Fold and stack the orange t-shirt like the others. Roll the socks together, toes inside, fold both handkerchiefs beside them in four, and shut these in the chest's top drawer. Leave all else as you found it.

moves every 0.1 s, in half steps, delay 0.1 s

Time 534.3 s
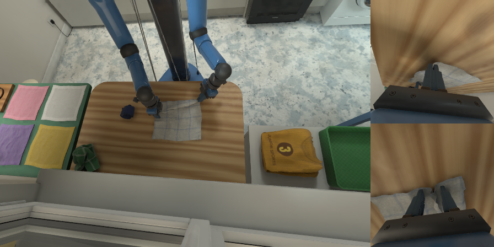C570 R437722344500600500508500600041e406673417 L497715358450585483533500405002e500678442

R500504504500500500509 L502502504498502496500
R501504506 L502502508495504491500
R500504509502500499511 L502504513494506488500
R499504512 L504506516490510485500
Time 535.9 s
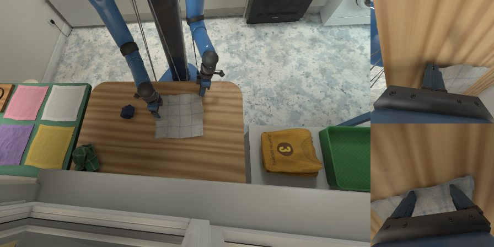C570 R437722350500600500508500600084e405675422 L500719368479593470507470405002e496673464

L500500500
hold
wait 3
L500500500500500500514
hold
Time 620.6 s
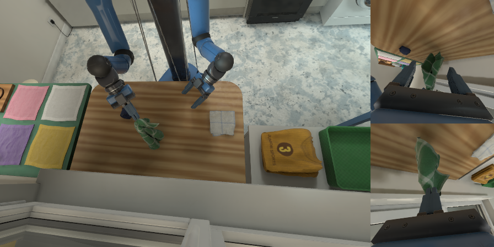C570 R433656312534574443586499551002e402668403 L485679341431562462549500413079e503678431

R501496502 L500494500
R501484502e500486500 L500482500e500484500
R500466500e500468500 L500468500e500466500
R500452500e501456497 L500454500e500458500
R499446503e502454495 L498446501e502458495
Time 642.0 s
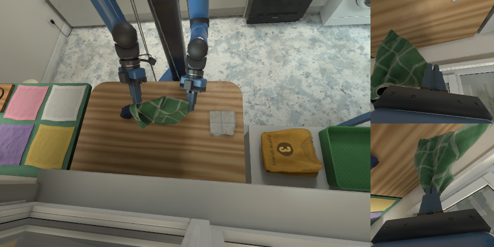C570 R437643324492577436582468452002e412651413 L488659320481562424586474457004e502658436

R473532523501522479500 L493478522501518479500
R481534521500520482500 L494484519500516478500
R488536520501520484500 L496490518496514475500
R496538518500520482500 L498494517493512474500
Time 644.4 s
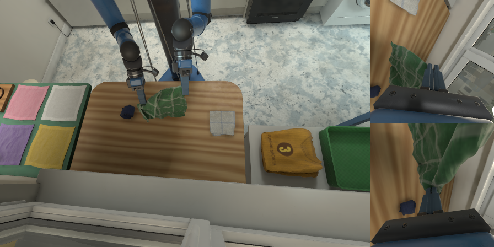C570 R431675339499580440517441421002e397658439 L485652335497563422524425438004e505657446

hold
hold
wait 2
R500504491502502499500 L500500491
R500506482 L500502482502500499500
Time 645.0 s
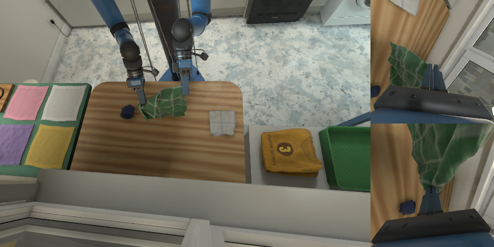C570 R431675339499580440517441421002e397658439 L485652335497563422524425438004e505657446

R501508472 L499504471
R501512463501500497500 L497504463504502498500
R501514454503502496500 L498506456504502498500
R501516450503502496500 L497506450504502498500
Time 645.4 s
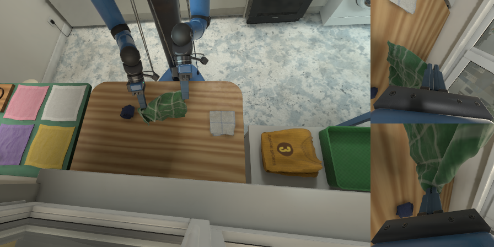C570 R431677333499581441516442420002e399657435 L484653329497564423523426437004e503658439

R504516446504502498500 L498506447505502497500
R503516445504502498500 L498508445505502497500
R502516443504502495500 L498508443503504496500
R503518445504502495500 L497506445503504496500
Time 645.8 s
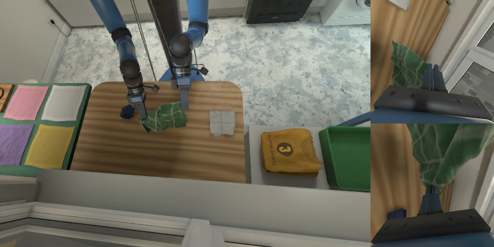C570 R432680321500583444514444418002e403656425 L484655317497567426521428434004e500658427

R502518447504502498500 L499508449505502497500
R501518454504502498500 L499510454505502497500
R503520467503502496500 L499512467504502498500
R502524483503502496500 L498516483504502498500
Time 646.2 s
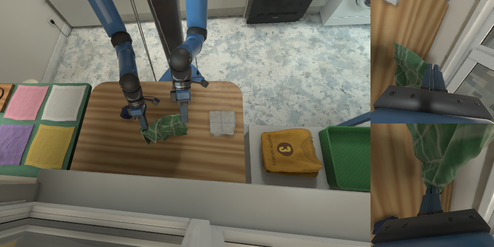C570 R432685309501584446511447416002e405652414 L483657306497569428517430431004e498656416

R503528501501504497500 L500524504504504498500
R503530519501504497500 L502528521503504496500
R503532532504502498500 L503532532505502497500
R501534538504502498500 L503532537505504497500
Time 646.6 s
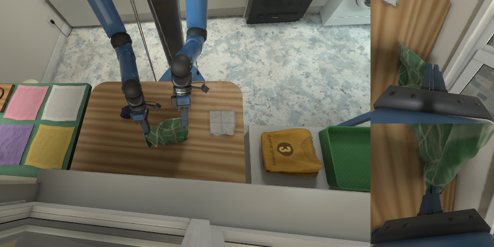C570 R433691309502585448508448415002e405652414 L483662305497571430515431429004e498656417

R501536538504504498500 L502534539504504498500
R502534535504504498500 L502536539504504498500
R502532530 L502536539504502498500
R502532526502502499500 L502534539504502498500
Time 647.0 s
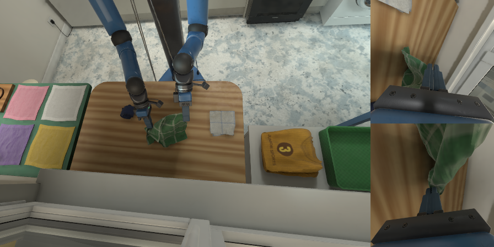C570 R434698317502586450506450414002e404654420 L484670313496574433511433426004e500657425

R500530522502502499500 L502534539505502497500
R500530522503502501500 L502534539505502497500
R502530521503502501500 L505534540504502498500
R502528521 L505534540504502498500
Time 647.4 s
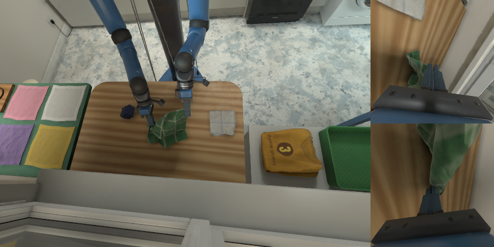C570 R434705322502587451504451413002e403655425 L484678322497576435509436424004e502658434

R500528522502502499500 L504534538504502500500
R502526521502502499500 L502534539504502500500
R500524518503502501500 L502534539504502498500
R499520516503502501500 L501536538504502498500
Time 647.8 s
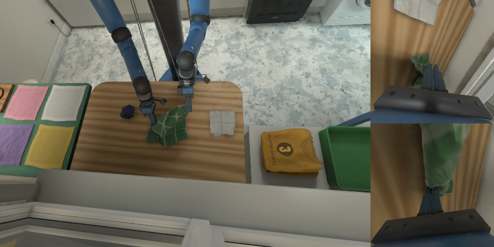C570 R434711327501588452503452412002e402656428 L485685331496578437508438422004e504658444

R502516513502502499500 L502536535504502498500
R501512511502502499500 L502534535504502498500
R500508509 L502534535504502498500
R499508507503500501500 L502534535504502498500
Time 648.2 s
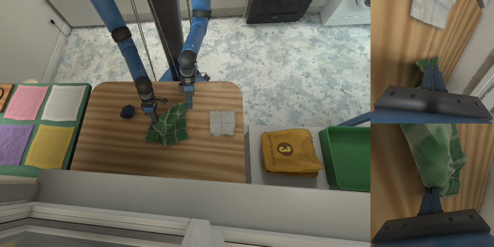C570 R435715329501589454502454411002e401656429 L486693339497580439506440420004e506656451

R501508506 L504534534504502498500
R501506506502502499500 L504534534504502498500
R501506506 L501534533504500498500
R499508507 L500532531504500498500
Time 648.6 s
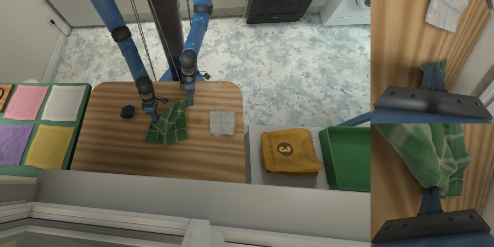C570 R435717331501589455501455411002e401657430 L486701346497581442504442419004e508655458

R499506507503500501500 L503528528504502498500
R500504504 L503522523
R502504504 L501518520502500499500
R499504503 L500514513
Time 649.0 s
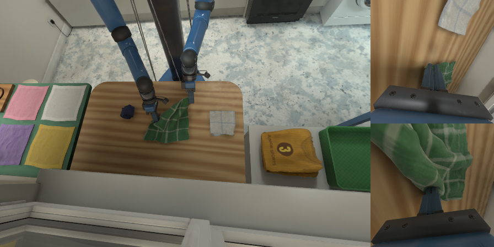C570 R435718332500590456501456410002e401657430 L487707352498582443503443418004e510654462

R499502503 L501506506
hold
hold
L500500500
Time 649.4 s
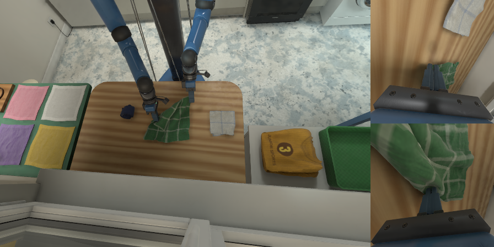C570 R435719333500590456501456410002e401657431 L487709354498583444503444417004e510653463

R500500500500502500524
hold
R500500500500500500500
hold
hold
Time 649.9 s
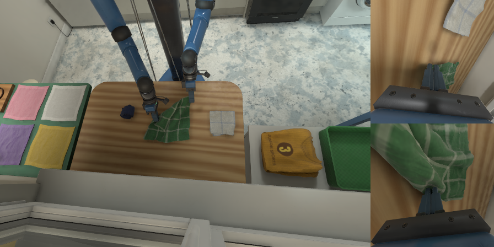C570 R435719333500590456501456410012e401657430 L487709354498583444503444417004e510653463

hold
hold
hold
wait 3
R499494503
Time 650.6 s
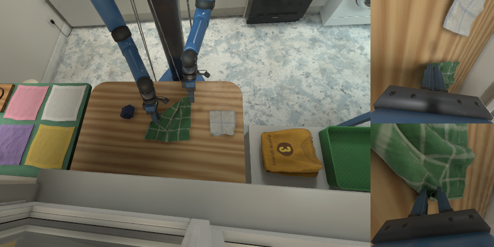C570 R435719333500590456501456410026e401657430 L487709354498583444503444417004e510653463

R500486504502498499504
R500480509503494501500
R498476510503492501507
R501472511503492501500
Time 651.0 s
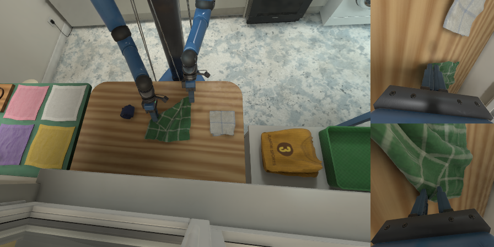C570 R435716334501590457504457410029e401657431 L487709354498583444503444417004e510653463

R500468509504490500504
R500470504505484504500
R500474500505480509505
R504476495505476511500
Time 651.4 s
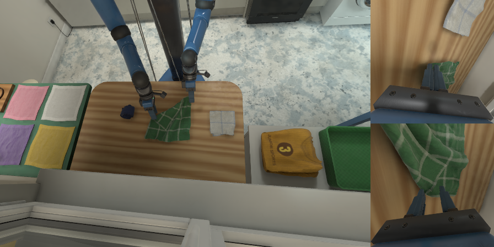C570 R435709336503592460514460409042e400657432 L487709354498583444503444417004e510653463

R504476491505474511505
R503478489505472513500
R503480489505472513504
R503480489506472512500
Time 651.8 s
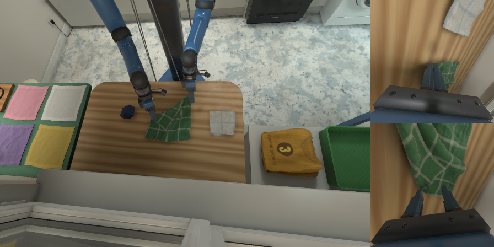C570 R435705334502593464535466413051e402656428 L487709354498583444503444417004e510653463

R502478490506472512505
R503478489505472513500
R503480489505472513505
R503480487505474513500
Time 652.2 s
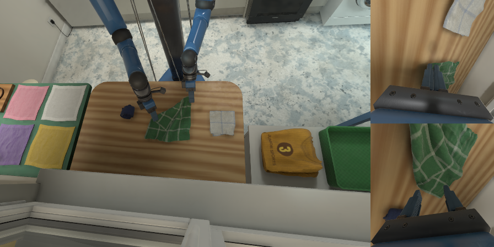C570 R436700331500595468556474422061e404655423 L487709354498583444503444417004e510653463

R501480488506474512504
R503478489506472512500
R503480489504472512504
R502482490504476512500
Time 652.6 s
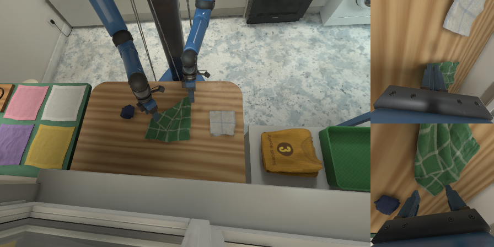C570 R437695329497596472574483434069e406653418 L487709354498583444503444417004e510653463

R501484493503480510500
R502488495504486507500
R501492497502492504500
R501494497501496502500
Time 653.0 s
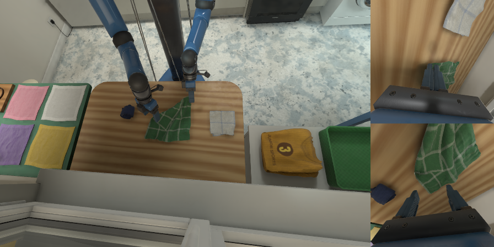C570 R437693327495596474583490445069e408652414 L487709354498583444503444417004e510653463

hold
hold
hold
R500502500500496500500
R502502499500492500497
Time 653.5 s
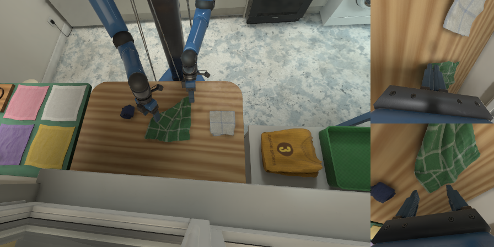C570 R437692327495596474584490446069e408652414 L487709354498583444503444417004e510653463

R505502497498486501500
R507504496498480501500
R510506497499474503500
R512506496499470503500
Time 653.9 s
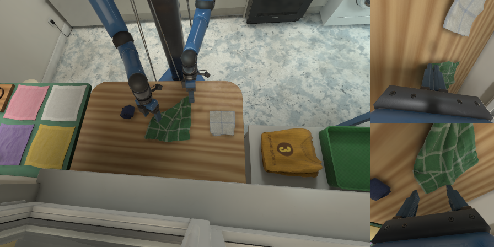C570 R438693326497596473590491457067e408652414 L487709354498583444503444417004e510653463

R513504495499468503494
R513504495499468503491
R513506495498468501500
R512506496498468501496
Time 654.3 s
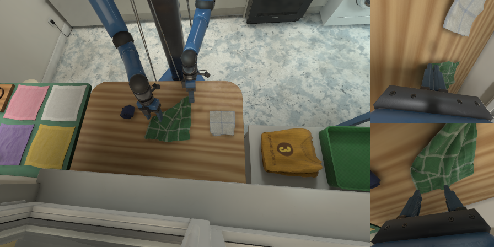C570 R441694325502596472598492480057e408652414 L487709354498583444503444417004e510653463

R512506496499470503500
R512506496499470503497
R512506496499468503500
R512506496499468503497
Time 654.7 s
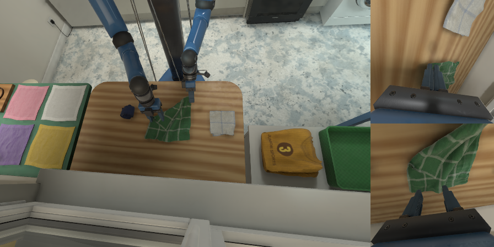C570 R444696325507596473600494504050e408651413 L487709354498583444503444417004e510653463

R512506496498468501500
R513506498498468501496
R513506498499468503500
R512506496499468503497
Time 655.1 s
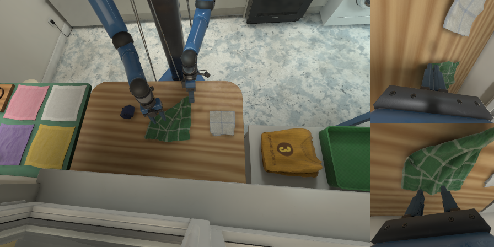C570 R446697324512596474596496528043e408651412 L487709354498583444503444417004e510653463

R512506496499468503500
R512506496499468503496
R512506496498468501500
R513506498498468501497
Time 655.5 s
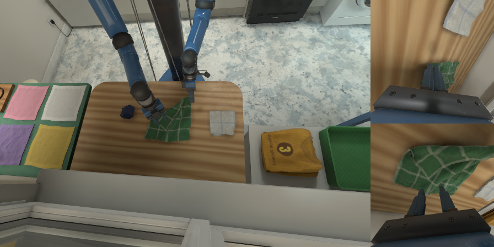C570 R449699323516596477586498551036e409650410 L487709354498583444503444417004e510653463

R513506498499470503500
R513506498499470503500
R511506499499472503500
R508504498499476503497
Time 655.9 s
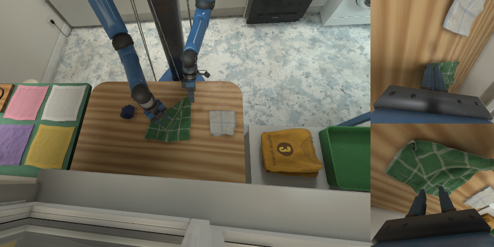C570 R452700322520596480572500570033e410649408 L487709354498583444503444417004e510653463

R505502497500484500500
R504500498500490500500
hold
R501500502
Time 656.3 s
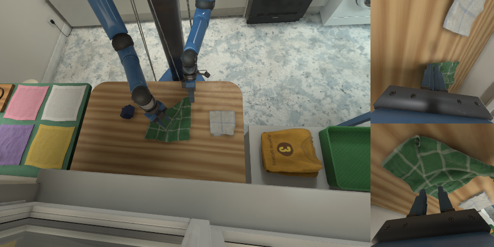C570 R453701322521596482563500577030e410648406 L487709354498583444503444417004e510653463

hold
hold
L499502503503500501500
L499504507505500502500
L500508513506500504500
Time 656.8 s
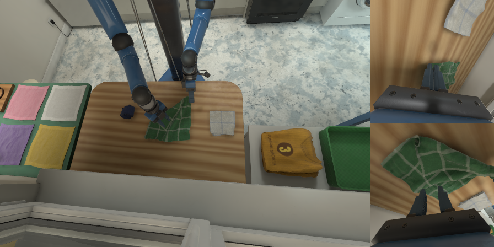C570 R453701322521596482563500577030e410648406 L487710354498583445503445417004e510653463

L501514520509502504500
L500518527514502506500
L499520530517502507500
L500522531517502507500
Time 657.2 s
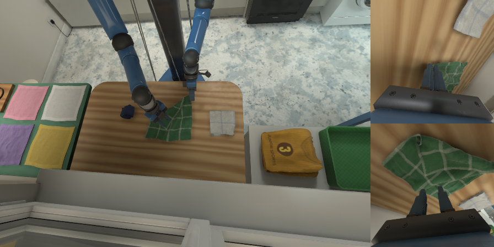C570 R453701322521596482564500577030e410648406 L487713359494588452504452412004e509653464

L500522531517502507500
L500520527514500506500
L500516522512500505500
L499510516509502504500
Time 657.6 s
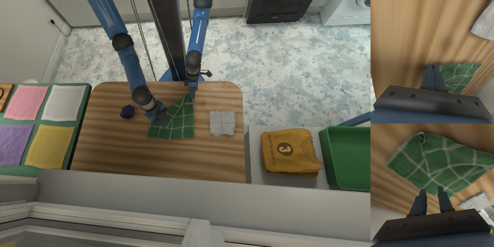C570 R453701322521596482564500577030e410648406 L487717365489592463506463407004e508653465

L500506509
L500502504503500501500
L501500502
hold
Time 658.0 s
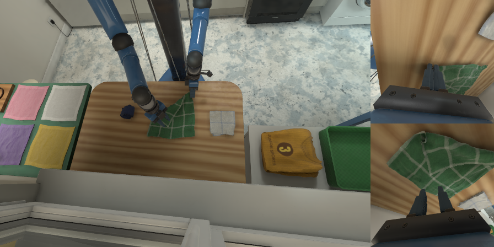C570 R453701322521596482564500577030e410648406 L487719367487593466506466406004e507653465

hold
L500500500500500500516
hold
hold
hold
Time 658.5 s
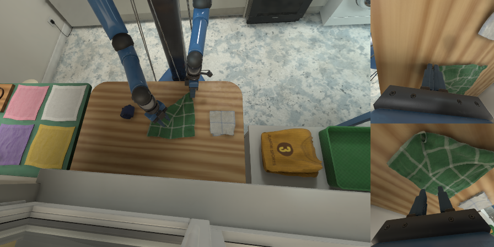C570 R453701322521596482564500577030e410648406 L487719367487593466506467406012e507653465

hold
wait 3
L501494502
L505486504
L505480506501500502500
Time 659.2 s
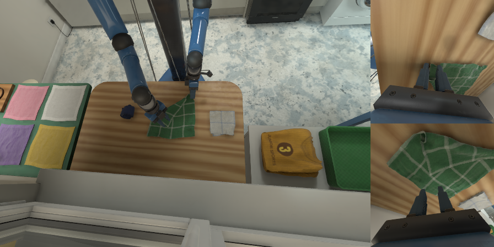C570 R453701322521596482564500577030e410648406 L487718367487593466506467406020e507653465

L506476504505500504500
L505474497505500506500
L504474487505502506500
L501476470507502510500
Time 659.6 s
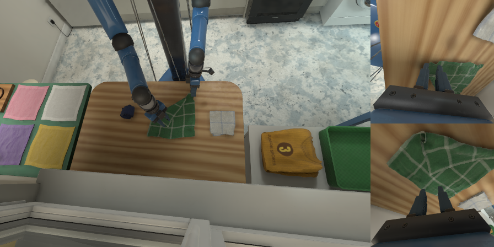C570 R453701322521596482564500577030e410648406 L489713368485594468506469405020e505653466

L497480454512500514497
L495484442513500516500
L493486434513500516500
L493486434513500516500
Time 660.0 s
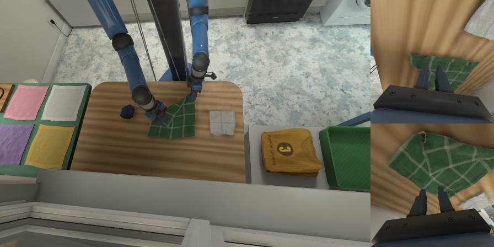C570 R453701322521596482564500577030e410648406 L488709358475594475508477403020e502656453

L492486437512500514496
L494486445509500513500
L496488453509502513500
L497490463507502510500
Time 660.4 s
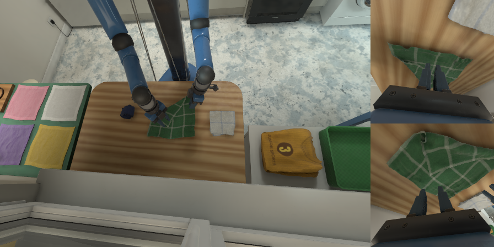C570 R453701322521596482564500577030e410648406 L486706345465592484510487401013e502658434

L497494472
L497496486501498502500
hold
L501500502500500500500
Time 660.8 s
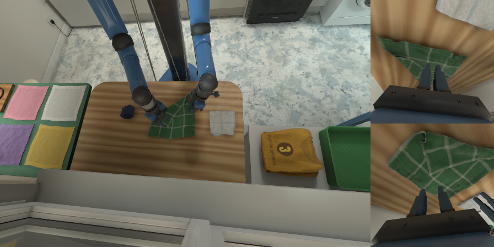C570 R453701322521596482564500577030e410648406 L486705338460591487510491401013e503657425

hold
L500500500
R500502500 L495502496
R498504501499502498496 L490502489501500502503
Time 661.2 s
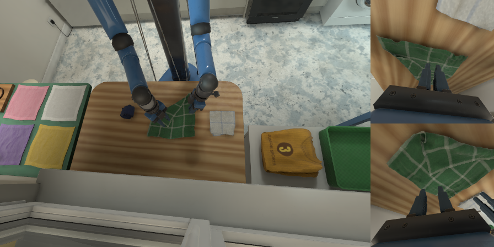C570 R453701322521596482564500577030e410648406 L486705338460591487510491401013e503657425

R496508502496504497500 L483504480502500504500
R495510503496506497491 L476508470503500505497
R494514505495508496500 L467512463503502505500
R493516504495508494496 L462512457504502507496
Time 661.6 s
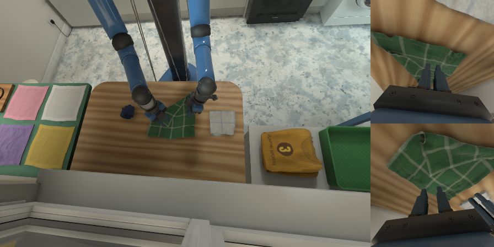C570 R452703322522596480566501575021e409649408 L482706334458590489511492401013e503657421

R493518504495508494500 L460512453505500509500
R493518504495510496496 L462512452504500507500
R493518504495510496500 L462512452502500508500
R494518505495510494496 L461512455502500508500
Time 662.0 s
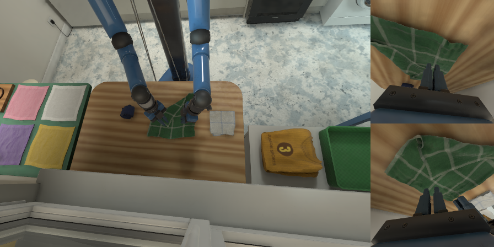C570 R451706323524594475571501571013e407651412 L473709324453588492510496401008e502654409

R494518505495508494500 L461512455504500507500
R493516504495508496500 L461512455504500507503
R499520503496506497500 L465514466503500505503
R505524502 L469518480501500502503
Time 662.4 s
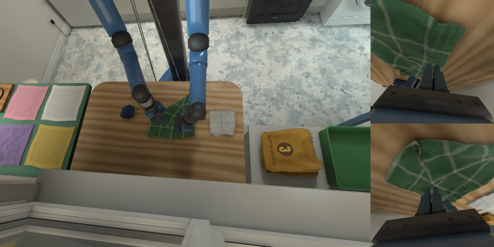C570 R449710324526592470575500566008e405653416 L465712314448585495510500400008e500649396

R509526500 L471520488500500500496
R509524500500500500503 L473518491
R507522501500500500503 L478518491
R504520500500500500503 L484518495
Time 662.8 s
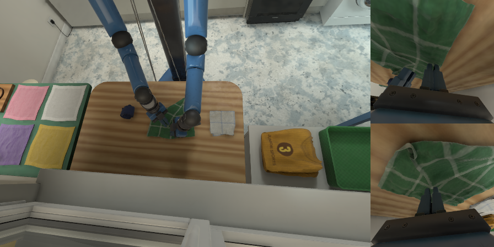C570 R451716324526591469576500565008e406653416 L458716311447585495510501400004e497646390

R504516498500500500503 L492516497
R503512501500500500503 L498514501
R501508502500500500496 L500508500
R499506503 L502504499
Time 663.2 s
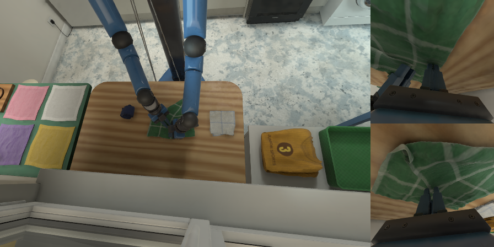C570 R452720324526591469576500565011e407652415 L456720310447585495510501400004e496644388

hold
hold
hold
hold
hold
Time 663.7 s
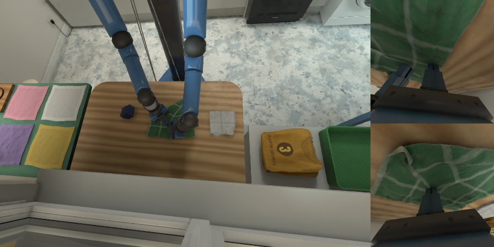C570 R452720324526591469576500565004e406652415 L456720310447585495510500400004e496644387

R498502501
R496502505
R492502511501502502500
R489502519503502501500
R488502524503502501500
